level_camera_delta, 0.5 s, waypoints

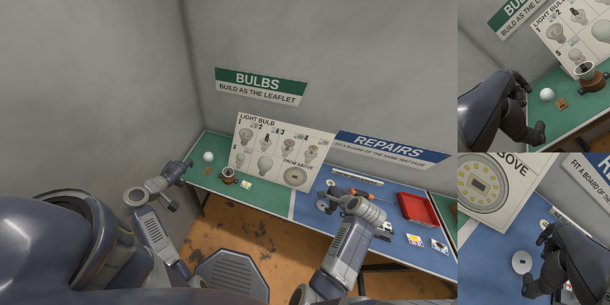R 427 655 249, 0 100 -1, 45 1 89, 37, tips 14 11 113, 15 82 114, 6 44 74, -10 40 66, -21 39 60. L -173 565 338, 21 88 42, -40 47 -79, 37, tips 15 -11 113, 15 -82 114, 6 -43 74, -10 -40 66, -21 -39 60. Base. Camera 704, 0 78 63, 100 0 0

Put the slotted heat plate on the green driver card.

R501518500501499499501t500500500i500500500m500500500r500500501l500500500 L500500500500500500501t500500500i500500500m500500499r500500500l500500500 B500500500
